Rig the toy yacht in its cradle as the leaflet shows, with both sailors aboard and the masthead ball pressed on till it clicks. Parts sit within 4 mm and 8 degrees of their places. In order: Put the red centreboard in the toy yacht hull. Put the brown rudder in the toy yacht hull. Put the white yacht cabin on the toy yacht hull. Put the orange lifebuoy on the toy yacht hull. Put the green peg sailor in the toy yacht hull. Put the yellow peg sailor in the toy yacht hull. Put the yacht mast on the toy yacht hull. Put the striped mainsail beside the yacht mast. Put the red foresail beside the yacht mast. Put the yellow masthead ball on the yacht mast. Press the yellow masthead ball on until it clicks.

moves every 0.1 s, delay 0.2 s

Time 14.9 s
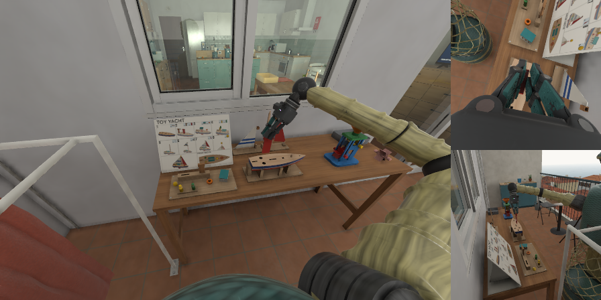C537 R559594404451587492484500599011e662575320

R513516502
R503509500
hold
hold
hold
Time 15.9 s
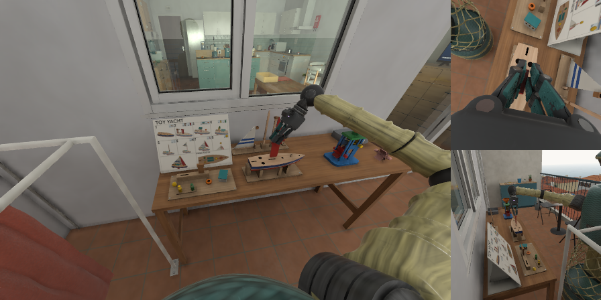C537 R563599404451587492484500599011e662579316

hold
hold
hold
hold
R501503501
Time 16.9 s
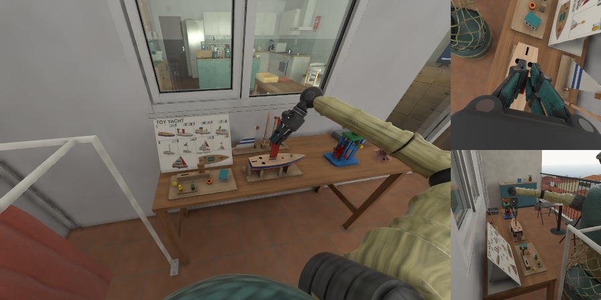C537 R563602405451587492484500599011e663579316

R498504500
R499504500
R500504499
R500504499
hold
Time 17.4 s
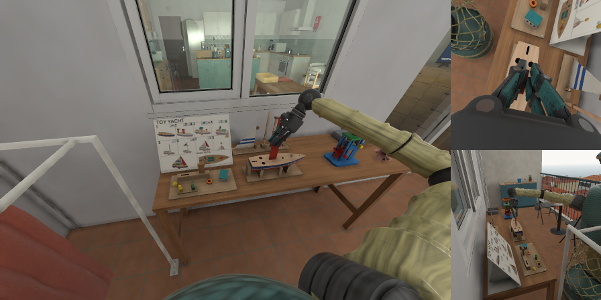C537 R563604405452587491484501599011e663579316

R500501500
hold
hold
hold
hold
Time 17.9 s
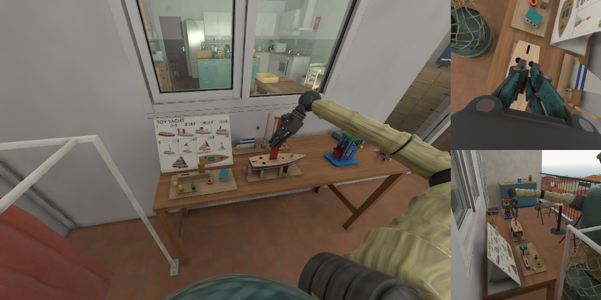C537 R564605405452587491484501599011e664580316

R499498499
R500498499
hold
hold
R499507500
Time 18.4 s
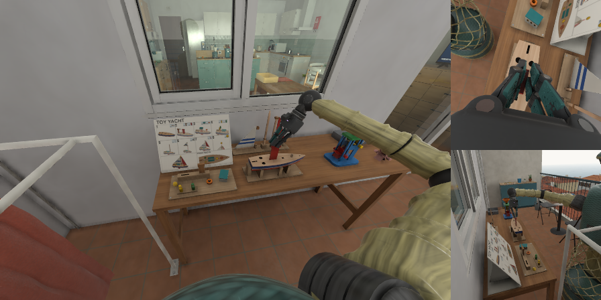C537 R564604405452587491484501599011e663580316

R499515500
R500524499
R501529499
R501530500
R500528500
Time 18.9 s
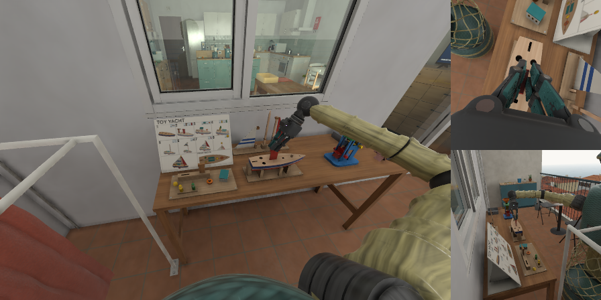C537 R564616405452587491483501599011e664582315

R499521499
R499513498
R499505499
hold
hold
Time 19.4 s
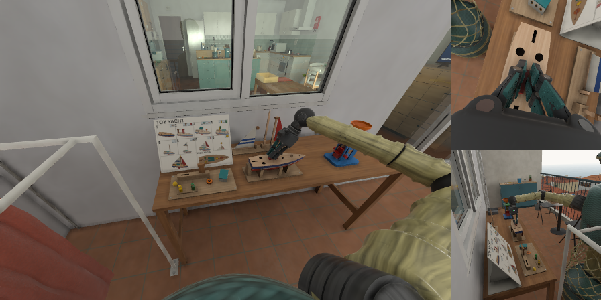C537 R564624405452587491484501599011e664583313

R499499499500500500525
R499499499
R499499500
hold
hold
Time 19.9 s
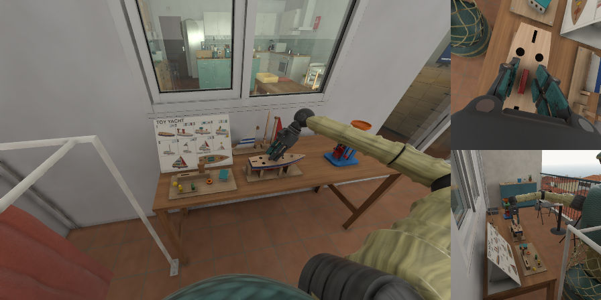C537 R564624405452587491484501599036e665583314

hold
hold
hold
hold
hold
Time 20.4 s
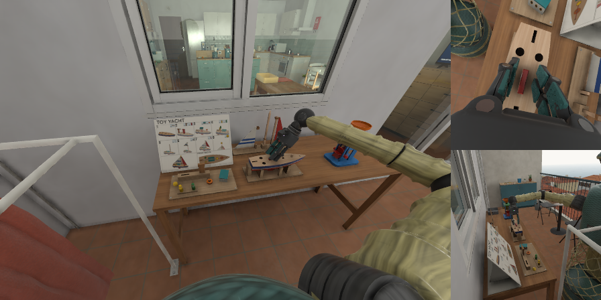C537 R565624405452587491484501599036e665583314

R499490499
R497481499
R490476498
R480475497500500500503
R465477495
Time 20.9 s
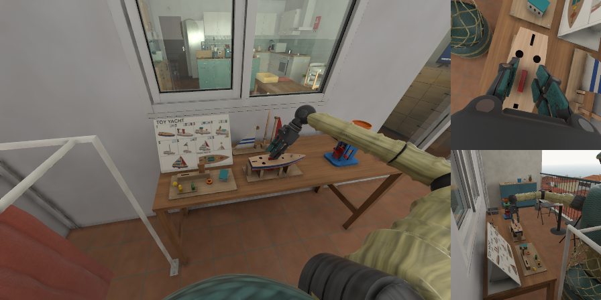C537 R561616405452587491484501599036e663582314

R453482494500499499504
R447487493
R445490492501500500505e483481526
R445493492
R446496493
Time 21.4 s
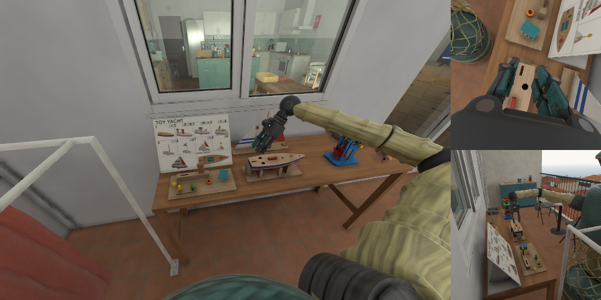C537 R535608401453588491483501599041e655570327

R447497495
R448499495500500501503
R449501495
R448502494
R446503493
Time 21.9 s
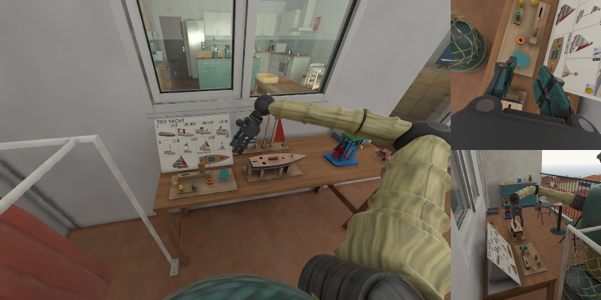C537 R510608399453588491483500599044e642558344

R446505493
R447507494501500500500
R449510495
R453514495
R461518496
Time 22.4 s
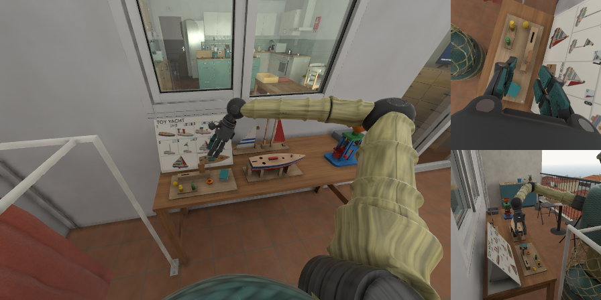C537 R481611396454588492483500598044e621547360

R475518498500500501500e478505514
R488516499e491507507
R497510500
hold
hold
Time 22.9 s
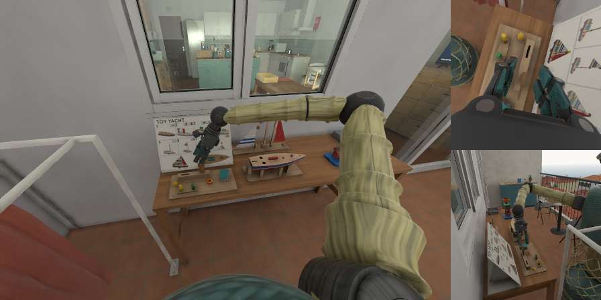C537 R469619395453588492482500598044e610547366

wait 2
R500500500
R500500500
hold
R500500500
R500500500
hold
R499503500500500500490
R499507500
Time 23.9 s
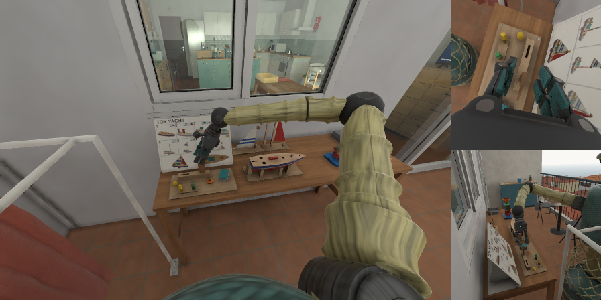C537 R469619395453588492483500598044e611547366

R499512500500500500480
R498515500
R498514500
R499511500500500499500
R500508499
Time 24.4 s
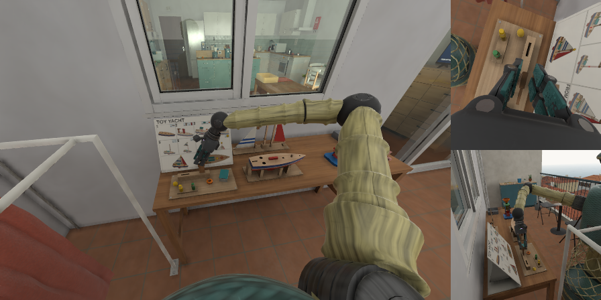C537 R469626395453588492482500598024e609549367

hold
hold
R500499500500500500476
hold
hold
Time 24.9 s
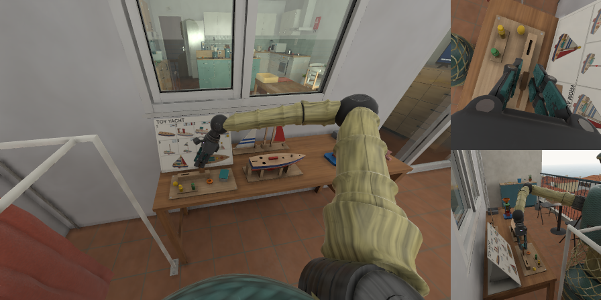C537 R469628395454588492482500598024e609550368

hold
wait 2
R499491499
R500480499
R500469500
R502462500
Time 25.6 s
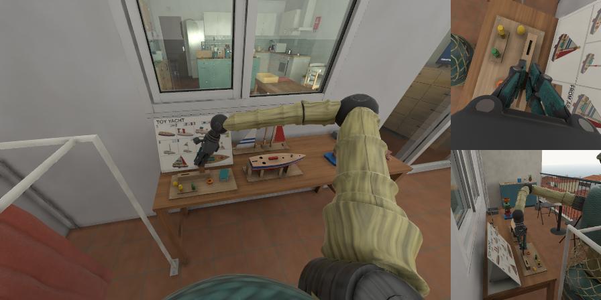C537 R469624395454588492483500598011e609548367

R509456500
R518453501
R530457502
R539465503
R546475505
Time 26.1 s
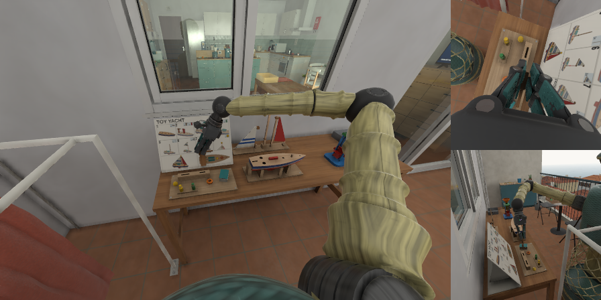C537 R475603396453588492483500598011e618543361

R550483505
R553489505
R554494504
R555499504
R555503505
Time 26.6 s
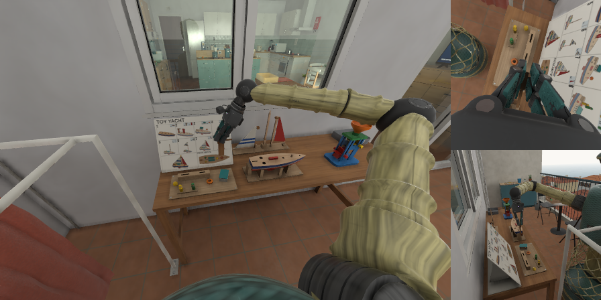C537 R501591398453588492483500598011e638551347

R554507505
R552512504
R547518504
R539522504
R524522502
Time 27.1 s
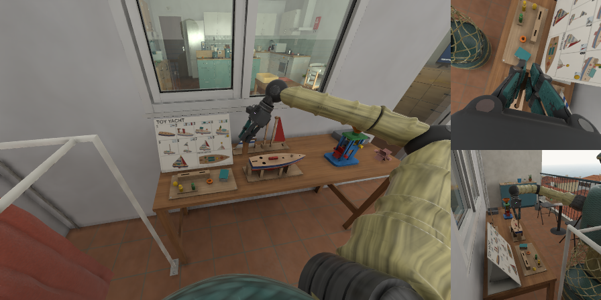C537 R530595400453588491483500598011e654565331

R511519501500501499500
R503510500
hold
hold
R499500499
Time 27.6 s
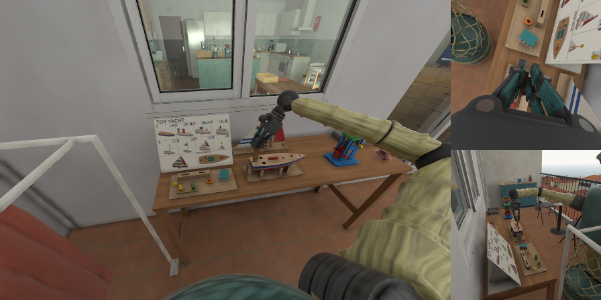C537 R540603401454588492483500599011e657570327

hold
hold
hold
hold
R499500500
hold
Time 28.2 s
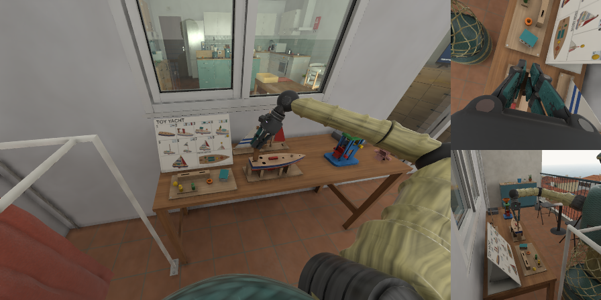C537 R540604401454588492483500599011e657570327

hold
R499499499
R499501499
R499503499
R499504499
R499505499
R500505500
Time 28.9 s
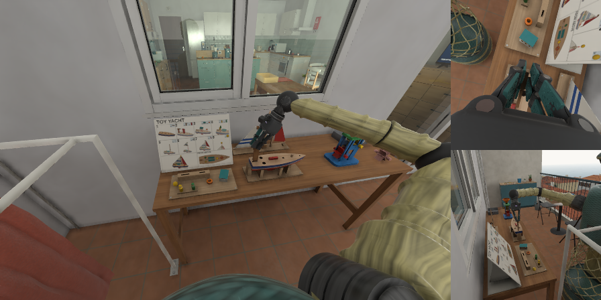C537 R539605401454588492483500599011e657570327

R500505500
R500504500
hold
hold
R499499499
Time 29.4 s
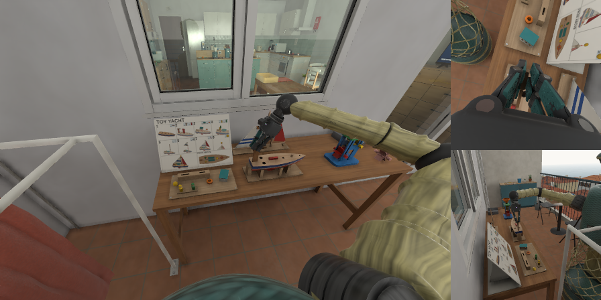C537 R539607401454588492483500599011e657571327

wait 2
R500505499
R500513499
R500521500
R500525500
R499526499
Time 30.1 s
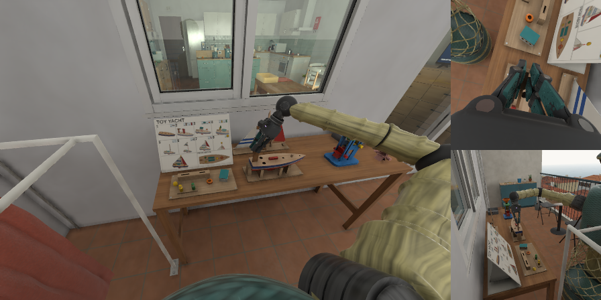C537 R540611401454588492483500599011e658572327

R499524499
R500518500500500500500
R500511499
R500505499
hold
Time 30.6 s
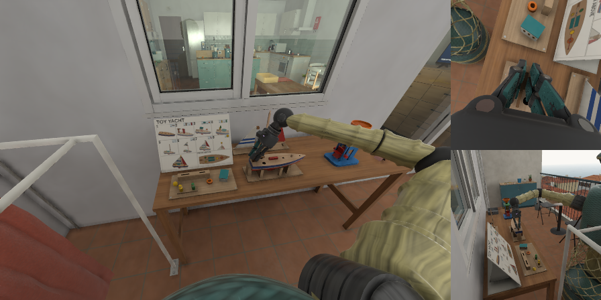C537 R540624401454588491483501599011e658573326

hold
R499499500500500500525
hold
hold
hold
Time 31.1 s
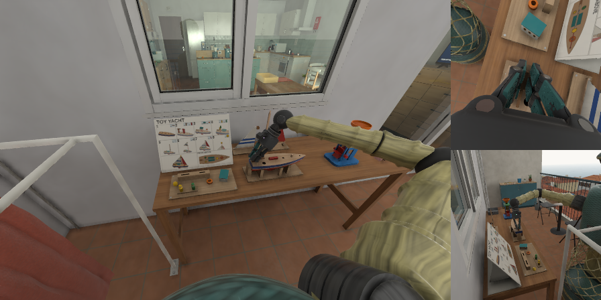C537 R540624401454588491483501599015e658573326

hold
hold
hold
R499491499
R499482499500500500507
R494481498
